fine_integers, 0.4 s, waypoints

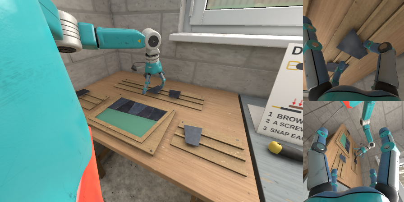R 335 -90 206, -35 93 -7, 89 36 27, 126, tips 0 -73 123, 72 0 123, 0 72 123, -72 0 123. L 463 501 48, 17 7 -98, -34 94 1, 61, tips 0 37 123, 95 0 110, 0 -38 123, -95 0 110. Base. Head 54 34. Camera 128 71 312, 49 67 -57, 81 -59 0
33524,-9027,20593,-7933,-15788,-11138,12610,0,-7256,12322,7237,0,12328,0,7236,12329,-7236,0,12328,46287,50144,4813,-5149,29171,558,6143,0,3732,12346,9458,0,11006,0,-3751,12336,-9520,0,10954,0,0,0,9404,6009

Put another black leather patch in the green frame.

33522,-9027,20589,-7930,-15791,-11141,12610,0,-7253,12323,7235,0,12329,0,7235,12329,-7235,0,12329,47002,50473,1425,-5034,29259,486,6140,0,3690,12344,9694,0,10774,0,-3772,12335,-9566,0,10937,-9,5,0,9400,6009
